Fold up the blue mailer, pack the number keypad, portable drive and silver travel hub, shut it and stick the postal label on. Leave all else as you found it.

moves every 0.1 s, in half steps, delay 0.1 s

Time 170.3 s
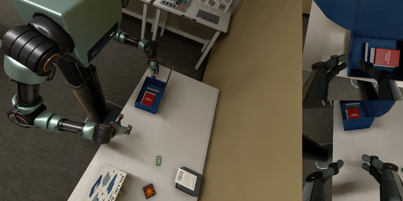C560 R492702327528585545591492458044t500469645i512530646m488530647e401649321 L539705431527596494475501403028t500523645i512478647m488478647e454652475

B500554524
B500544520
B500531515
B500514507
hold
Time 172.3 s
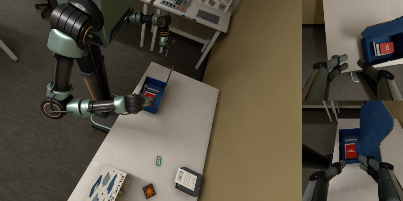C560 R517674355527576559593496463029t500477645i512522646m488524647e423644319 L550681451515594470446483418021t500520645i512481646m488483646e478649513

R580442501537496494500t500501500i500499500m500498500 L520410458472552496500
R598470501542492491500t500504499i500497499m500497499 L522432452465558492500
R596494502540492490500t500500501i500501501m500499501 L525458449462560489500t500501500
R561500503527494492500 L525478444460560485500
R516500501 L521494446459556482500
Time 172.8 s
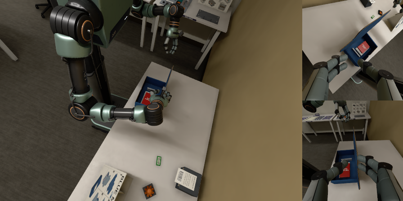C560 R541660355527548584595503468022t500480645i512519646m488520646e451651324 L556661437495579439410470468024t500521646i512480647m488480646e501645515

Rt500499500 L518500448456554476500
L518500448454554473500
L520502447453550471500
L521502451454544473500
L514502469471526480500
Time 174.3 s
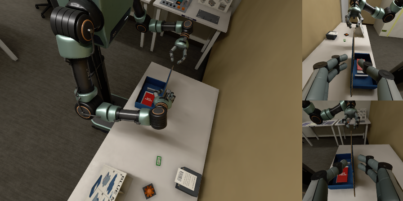C560 R542660355527547584595502469024t500479645i512520647m488520647e451651324 L563661419472547416405498531024t500521646i512480647m488480646e507652495

hold
hold
R505508515t500502499i500497499m500497499 L493506485t500498499i500502499m500501500
R508516532t500505498i500495498m500495498 L489516472t500494498i500505498m500503499
R509518538t500501499i500498499m500498499 L486520465t500498500i500502500m500501500
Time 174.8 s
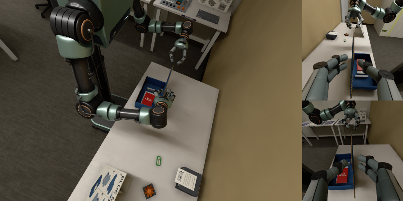C560 R543662359527547584595502469020t500481645i512518646m488518646e452653328 L562662416472547416405498531021t500519645i512482646m488480646e506654492

R510518535t500504499i500497499m500497499 L486518465t500496499i500504499m500503499
R510518535t500506499i500496499m500495499 L487518466t500493498i500506499m500506499
R509518533t500500501i500499501m500499501 L486518469t500498501i500503501m500503501
R505510520t500501502i500498501m500498501 L491510480t500498501i500503501m500503501
R500502509t500501502i500498501m500498501 Lt500499502i500503501m500503501
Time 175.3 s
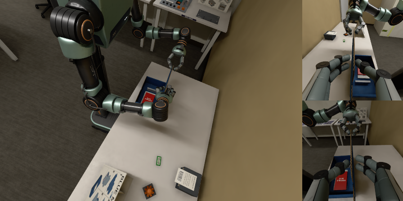C560 R546667367527547584595502469014t500484645i512515646m488515646e455656339 L559667408472547416405498531011t500514645i512487647m488485646e502657482

Rt500503501i500496501m500496501 L498498501t500496501i500505500m500505500
R498498501t500505500i500496500m500495500 Lt500496500i500505500m500505500
Rt500506500i500495500m500495500 Lt500495500i500505500m500505500
Rt500505500i500494500m500494500 Lt500494500i500505500m500505500
Rt500505500i500495500m500495500 Lt500499500i500502500m500505500
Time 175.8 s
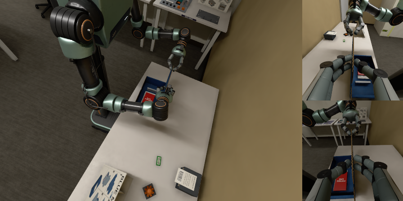C560 R546667367527547584595502469003t500490646i512510647m488509647e455656339 L559667408472547416405498531001t500510646i512492647m488491647e502657482

Rt500501500i500495500m500499500 Lt500496498i500504498m500503499
Rt500509496i500494497m500493497 Lt500487493i500511495m500509496
Rt500518490i500488493m500487493 Lt500478487i500517491m500515492
Rt500525485i500483490m500481490 Lt500476486i500519490m500517491
R500498500t500523486 L500498500
R511498495t500523487 L510500498
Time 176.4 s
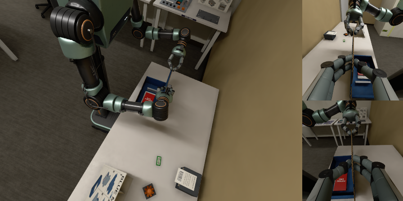C560 R546667367527547584595502469000t500492645i512507646m488507646e455657339 L559667408472547416405498531000t500508645i512494646m488493646e502657482

R520500491498500496500 L522500494500500496500
R513504494488500479500 L514506496495500476500
R497510499479500459500 L498510501492500453500
R482514504474502448500i500481491 L484514508491498442500
R477520506471504447500 L477520508492498440500i500521489m500515492
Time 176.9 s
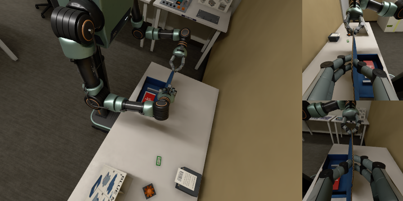C560 R549668366537548580593480469000t500493645i512508646m488506646e450657340 L562668407483548414407520530000t500507645i512492647m488494646e497657484

R480528505469506446500 L479528507494496439500
R485532505469508448500 L485534505495492441500
R486534504470510450500 L486534504495490441500t500479488i500519491m500518491
R485532505470510450500i500484492m500479489 L485532505495490441500
R483534506469514453500 L483534506496486444500
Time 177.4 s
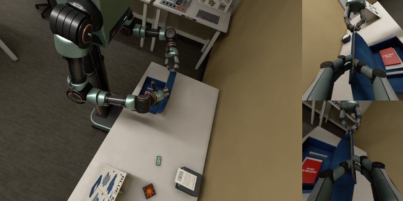C560 R545673368564542564569431476000t500493645i512506645m488509647e429657350 L558673408514542410431569522000t500507645i512494645m488491647e474658488

R483538506470518454500 L483540506497482446500
R485542505471522456500i500486494m500478488 L482542504496480449500i500517493m500521490
R486540504475520461500 L486540504496480453500
R496518500490508489500i500487495m500476487 L496520502501492484500i500515494m500523488
R506490495510494522500 L506492499506506522500
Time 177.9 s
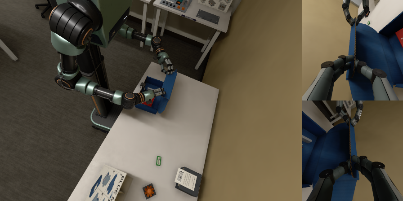C560 R542682369586525545534407488000t500493645i512505644m488511648e417654364 L555681409542525413466593510000t500508645i512496645m488489648e457654484

R512472492523486540500 L514474498506516546500
R512466492525482546500 L513468499506518552500
R495470498520484535500 L495472504505516540500
R466480507511490515500 L466482513500510520500
R455488512504494500500t500512494i500493497m500488495 L457490516498506505500t500488494i500508496m500511495
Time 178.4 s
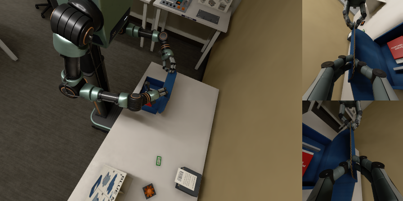C560 R542675369569539561561424480000t500493645i512505645m488509647e423655351 L556675409519539410439577520000t500508645i512495646m488492647e469656491

Rt500500499i500499500m500501500 L468494512t500500499i500501500m500499500
Rt500499500i500501500m500502500 Lt500502500i500499500m500498500
Rt500498500i500502500m500504500 Lt500502500i500498500m500497500
R504502498t500498499i500504499m500504500 Lt500503500i500497499m500496500
Rt500492500i500509500m500508500 Lt500507500i500492500m500492500
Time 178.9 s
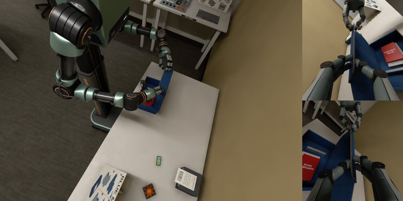C560 R537674370568538563561423480003t500490646i512507646m488511647e420654350 L551674411517538409439577520003t500510645i512492646m488489647e467655493

Rt500487500i500514501m500510500 Lt500512500i500484500m500489500
Rt500489500 Li500488500
Rt500494500 Lm500495500
Lt500503500i500498500
hold
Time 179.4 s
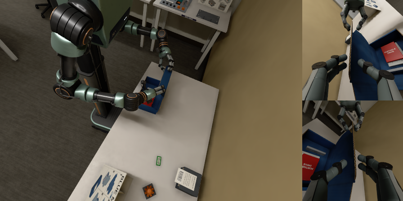C560 R537674370568538563561423480026t500477645i512521647m488521647e420654350 L551674411517538409439577521026t500522645i512479646m488478647e467655493

hold
R489494490t500492500i500508500m500508500 L498494514t500508500i500492500m500492499
R470484474 L493484538
R460480457i500507500 L494480558m500493500
R462484447 L501484564
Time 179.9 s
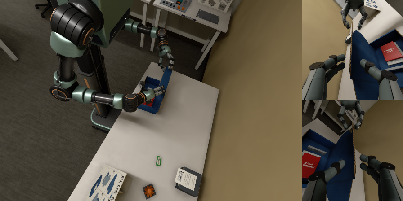C560 R534672366568538563561423480040t500471646i512528647m488528647e414649338 L550672416517538409439576521040t500529645i512472646m488472646e469651506

R467490443 L508490565
R470492441 L512492565
R478494453 L511494552
R489496476 L504498527
hold
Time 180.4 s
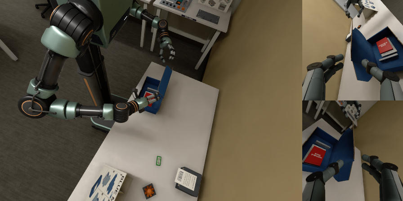C560 R526670353568538563561423481043t500469646i512530647m488530647e409634316 L552670431517538409439576521043t500531645i512470646m488470647e476638527

L497498499
hold
hold
hold
R497500503
hold
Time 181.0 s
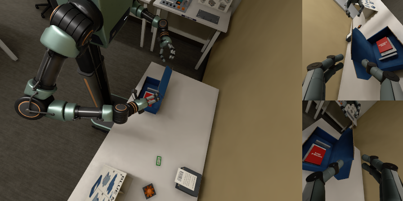C560 R526670352568538563561423480043t500469646i512530647m488530647e408633315 L553670432517538409439577521043t500531645i512470646m488470647e477637528

hold
hold
R510500498517500527500t500492500i500508500m500508500 L509502496502500532500t500508500i500492500m500492500
R521504497535502557500 L519506489506498566500
R531508495543502568500 L526508486508498580500
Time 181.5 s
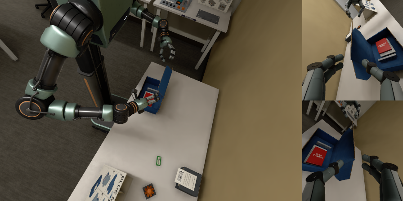C560 R527670352563541566571434474050t500466646i512533647m488533647e414638315 L553670431511541409428566521050t500534645i512467646m488467647e481642524

R531510495543502570500 L529510487507500583500
R529508496543500570500 L527510487507500583500m500499500
R525508497544500572500 L523508487508500584500
R523510498544500572500 L520508486508500584500
R523510498543500573500 L520508486507500583500
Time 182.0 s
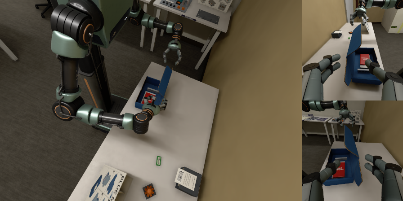C560 R534673351538543582591496460059t500462646i512538647m488537647e434649321 L560673428481544412403503523059t500539645i512463646m488463647e496651507

R524510500542500571500 L522510485509500582500
R524510500543500570500 L523512487509500582500
R523510498543502570500 L521512488509500582500
R522510501540502567500 L517510485509500577500
R522506529525498544500 L499506461507500549500
